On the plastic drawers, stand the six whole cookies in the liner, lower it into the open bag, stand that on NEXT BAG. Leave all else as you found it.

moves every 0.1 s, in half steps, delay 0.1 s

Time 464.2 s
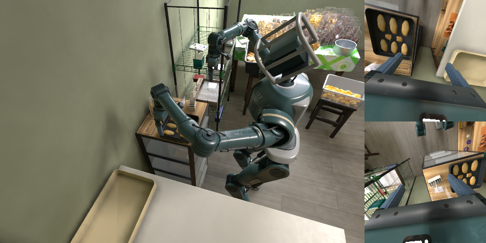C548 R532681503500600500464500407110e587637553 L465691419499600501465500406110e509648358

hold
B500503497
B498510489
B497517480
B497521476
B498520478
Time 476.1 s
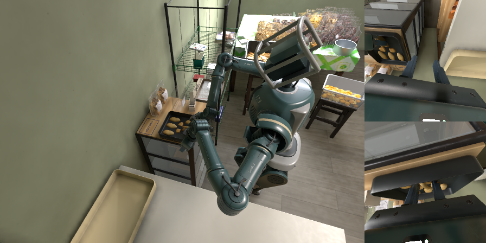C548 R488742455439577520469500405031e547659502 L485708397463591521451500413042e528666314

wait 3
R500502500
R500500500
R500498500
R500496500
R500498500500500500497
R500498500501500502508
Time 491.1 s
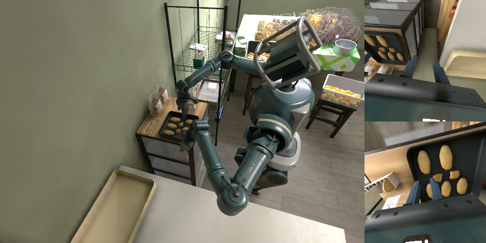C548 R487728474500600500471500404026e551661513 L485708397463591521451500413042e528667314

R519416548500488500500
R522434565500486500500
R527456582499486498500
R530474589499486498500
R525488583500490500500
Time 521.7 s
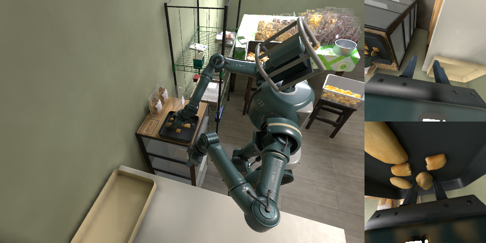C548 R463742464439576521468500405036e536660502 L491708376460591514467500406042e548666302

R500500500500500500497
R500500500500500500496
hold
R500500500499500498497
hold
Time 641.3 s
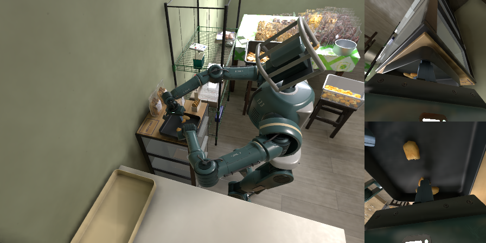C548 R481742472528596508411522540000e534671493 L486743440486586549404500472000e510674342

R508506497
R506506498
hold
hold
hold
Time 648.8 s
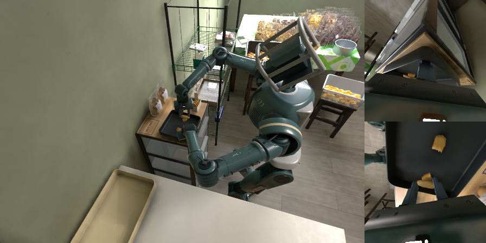C548 R486734474501600508400502497043e541657514 L486743440486586549404500472000e510674342

R494496516512550499500
R494498512507538500500
R496500508506526501500
R498502504503512500500
hold
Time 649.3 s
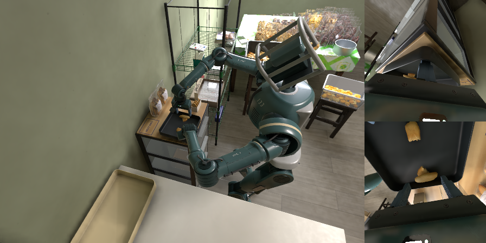C548 R485734478506599515408500538078e540656510 L486743440486586549404500472000e510674342

R498500501500500500500
hold
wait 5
R500516503498496494500
R502530506496490488500
R502534506497490490500
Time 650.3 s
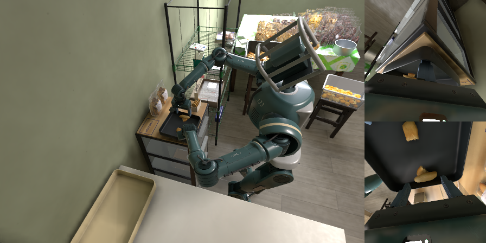C548 R484734479508599515408501539078e539656509 L486743440486586549404500472000e510674342

R501528504498494494500
R500526503
R500524503
R501518502
R500512500
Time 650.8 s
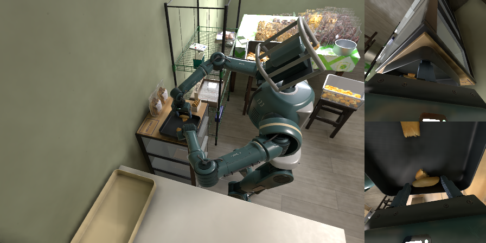C548 R485742480512598514406507534078e538662509 L486743440486586549404500472000e510674342

R498506501
hold
hold
R498502501500500500497
hold
R500502500500500500497
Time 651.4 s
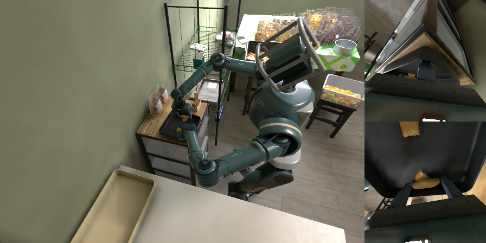C548 R485743480512598514406507534074e538663509 L486743440486586549404500472000e510674342

hold
R500502500500500497497
hold
R500502500500500500497
hold
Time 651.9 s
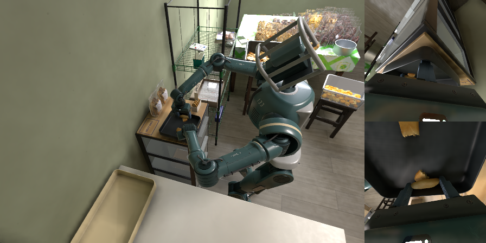C548 R485743480513598514406507534069e538663508 L486743440486586549404500472000e510674342

hold
R500502500499500498496
R499502498499500498508
R497500495
R496500491
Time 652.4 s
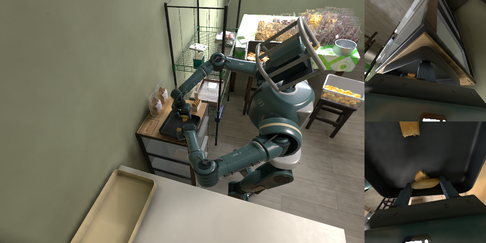C548 R485743480512598514406507534069e538663509 L486743440486586549404500472000e510674342

R493500487
R492500486
R493500483
R493502483
R492502486
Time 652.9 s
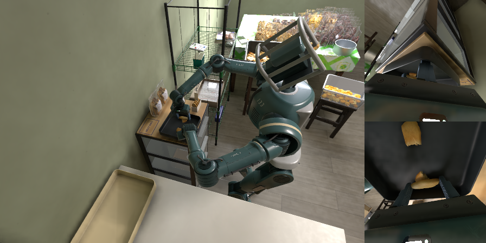C548 R484743477513598514406507534069e537664506 L486743440486586549404500472000e510674342

R495502489
hold
hold
hold
R500496500503500500500
R499490498507502500500
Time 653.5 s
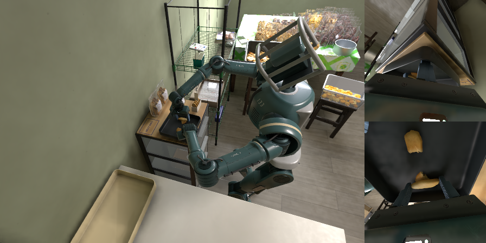C548 R483743474513598514406507534069e536664503 L486743440486586549404500472000e510674342

R499490496518502497500
R501496492525502494500
R502500489528502495500
R500502490529502496500
R500502490529500496500
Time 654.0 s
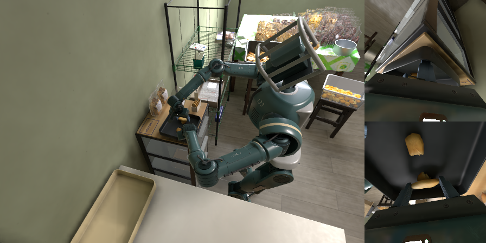C548 R483741473516594529407504536069e534664494 L486743440486586549404500472000e510674342

R501504492525500497500e493528449
R501508494518502497500
R500510497510502497500
hold
hold
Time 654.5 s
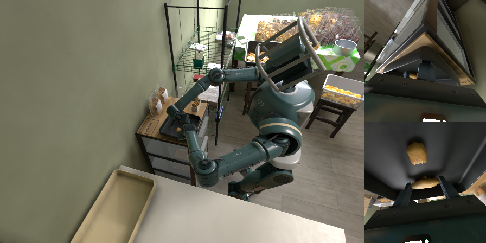C548 R483742471519586547407500538069e533670482 L486743440486586549404500472000e510674342

hold
hold
R499506498
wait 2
R500506500500500500513 L500500497
R500504500 L500486497
R500494500 L499462498
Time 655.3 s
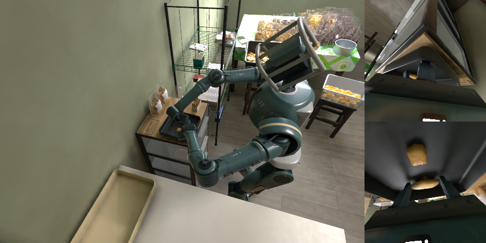C548 R483743471520586548408500538076e533671481 L486743439486587548404500472000e510674342

R500478500497498500500 L500440500
R500466500497494500500 L500420500
R498460501497486500500 L500410497
R500462503497474500500 L502414486500494500500
R500470503496460498466 L503426470499486498540
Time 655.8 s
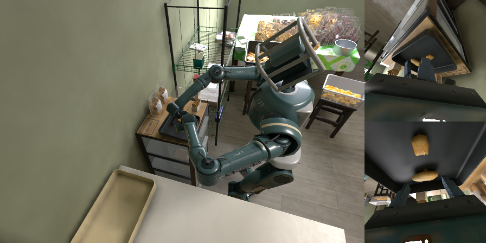C548 R483736471516586548405501531082e533666484 L486724439486587548404500472000e511667340

R501482502493448497500 L505444445498476497540e529466452
R500492500492438496500 L506462419498464497540
R500496500490430497500 L510478397496456498500
R500498500490426497500 L512488383496450498500
R502498499490424497500 L513490380495448496500
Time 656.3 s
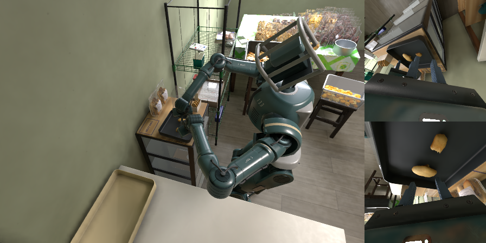C548 R483732471492589544403503476048e536655495 L487712418474588540417501444034e520660326

R503498498491424494500 L513490380497448495500
R503498498491428494500 L512488383497448495500
R503498498490432497500 L513490387495450496500
R502498496492440499500 L513492405495458496500
R503500498493452497500 L508494423496466498500
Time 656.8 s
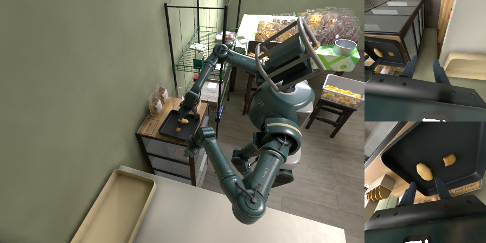C548 R484731471472593524439502421048e541651510 L490709387462590522451501413042e539664307

R503500498496464498500e512496523 L505496442497476500500
R503500498498476497500 L504498460499484498500
R502500499499488498500 L500498480499492498500
R500502500 L498500494
hold
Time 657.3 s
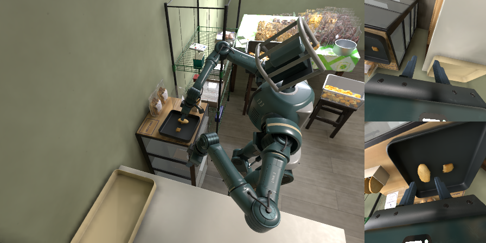C548 R484731470469594514461500408048e544650517 L491708376460590515467501406042e549667301

hold
hold
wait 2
R498504501503500508494
R498508501506500515500
R497514502509500523500
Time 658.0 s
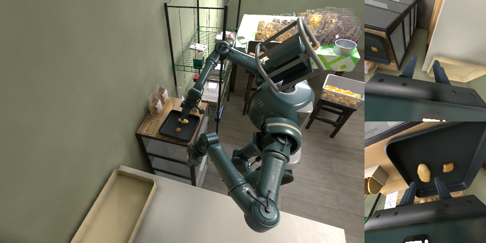C548 R484732470465593515460500408048e544650517 L491708376460591514466500406042e548667302

R497516502513500528500
R500516503512498531500
R498516501510498527500
R498522501507500520500
R498526501507500513500
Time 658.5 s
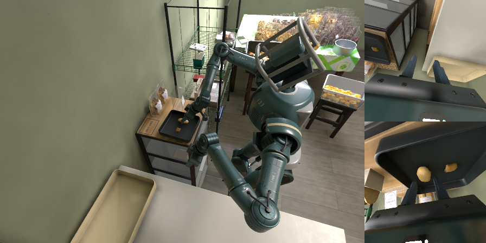C548 R484736471444580523461500408042e543650514 L491708376460591514466500406042e548667302

R500528500
R500526500
R500516500
hold
hold
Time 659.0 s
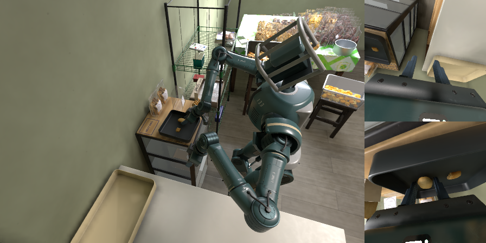C548 R483742471441577525461500408042e541655512 L491708376460591514466500406042e548667302

hold
hold
R501500502
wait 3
R500498500500500500497
R500498500500500500496
R500500500
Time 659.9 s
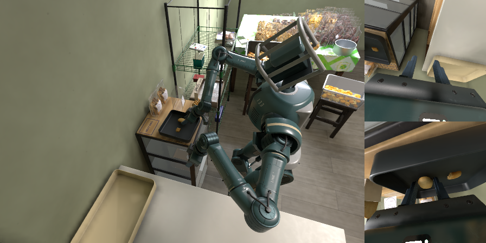C548 R484742471441577525461500408038e541655512 L491708376460591514466500406042e548667302

R500500500500500500497
hold
R500500500500500500497
hold
hold
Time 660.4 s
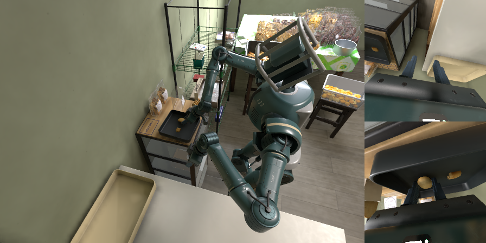C548 R484742471441577525461500408033e541655512 L491708376460591514466500406042e548667302

hold
R500498500
R500488500
R500474500
R500464500
R500462500
R500470500
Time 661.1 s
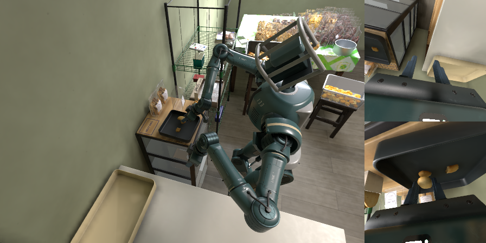C548 R484736471441577525461500408033e542652513 L491708376460591514466500406042e548667302

R500484500
hold
hold
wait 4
R501484504498500501500
R504466509495502503500e516474516
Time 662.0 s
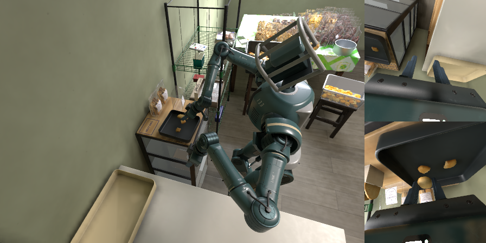C548 R484733471441577525461500408033e543649513 L491708376460591514466500406042e548667302

R514448522486506505500
R521438536477510506500
R528430553467514509500
R535426566457518509500
R542432576445524502500
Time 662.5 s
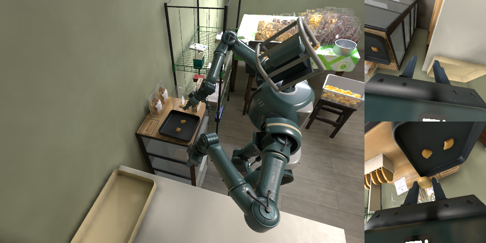C548 R489717480438577514454479414033e554642527 L491708376460591515466500406042e548667302

R548444581433528496500
R549458583424532493500e651546601
R549468583420534488500
R544482575420536478500
R537496565423536472500
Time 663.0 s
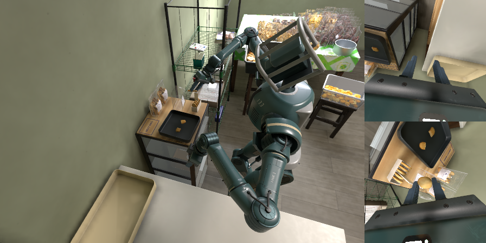C548 R502705501441578479433438459033e592651555 L491708376460591515466500406042e548667302

R528512546428534461500 L500500500
R522522534430534454500
R514530520437530447500
R510536510443526445500e474508499
R504534502452520451500e468500496
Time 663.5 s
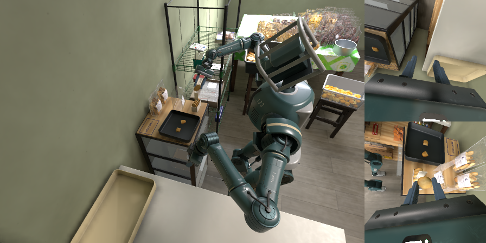C548 R509710511460573445409464519033e604662559 L492708376460591514466500406042e548667302

R502530499464516460500e468508496
R500522497473512470500e476512497
R502514499480508480500e483504497
R502506499490504490500e492500499
hold
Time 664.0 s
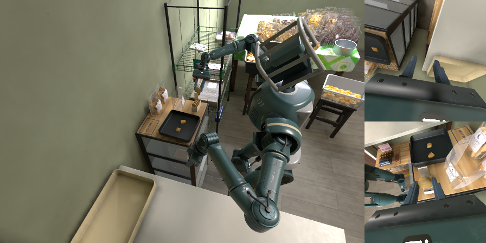C548 R509716511473565429407500536033e597663558 L491708376460591514466500406042e548667302

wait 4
R500500500
hold
hold
R500482500
R500464500500502500500
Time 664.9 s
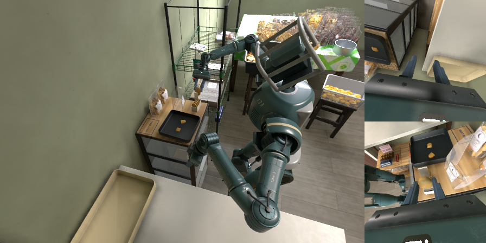C548 R509716511473565429407500536033e597664558 L491708376460591514466500406042e548667302

R500462497502512499500
R502476496505522497500
R502500499506524498500
R502524499506520498500
R500536500
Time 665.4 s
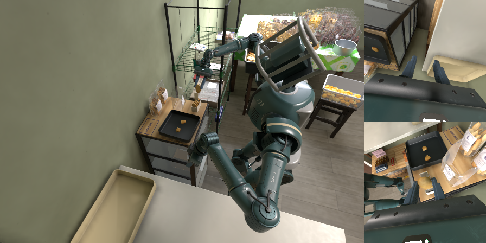C548 R510711511464568436413500549033e602662559 L492708376460591514466500406042e548667302

R500536500500504500500
R500522500
R500508500500500500500
hold
hold
hold
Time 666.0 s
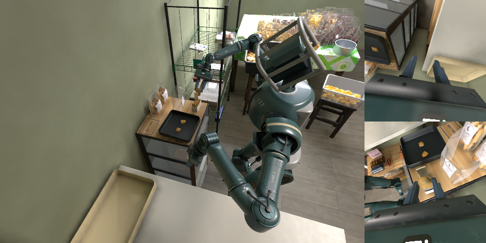C548 R510717511462569438415500552033e603663559 L491708376460591514466500406042e548667302

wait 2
R499518498502502499500
R499536498503504498500
R500548500
R500550500
R499546498e483504497
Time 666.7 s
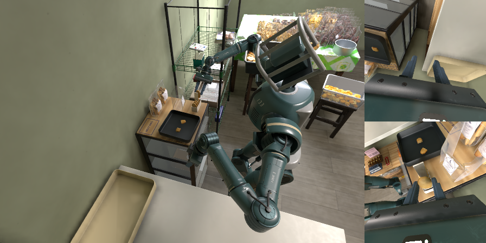C548 R509723510462570440415500553033e601665559 L491708376460591514466500406042e548667302

R497538495
R498530497
R502524499
R500514500
R500508500
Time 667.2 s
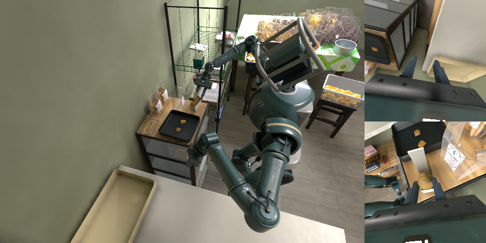C548 R509732510462570440415500553034e598666559 L491708376460591514466500406042e548667302

hold
R500500500
hold
R499500498500500500509
hold
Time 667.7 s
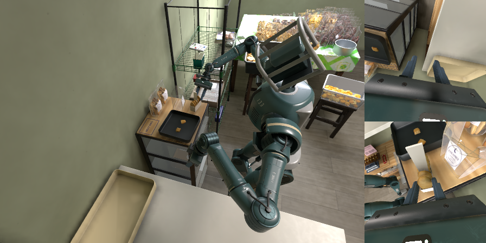C548 R509733510462570440415500553033e598667559 L491708376460591514466500406042e548667302

R500500500
hold
R501496502
R501480502
R502460503501498502500
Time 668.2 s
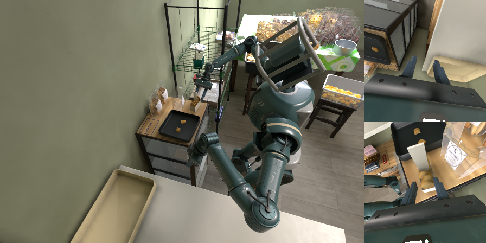C548 R509733510462570440415500553042e598666559 L491708376460591514466500406042e548667302

R505442507508492504500
R507436513516482506500
R507442517530468511500
R508452519542456514500
R504458509550442515500e473460490
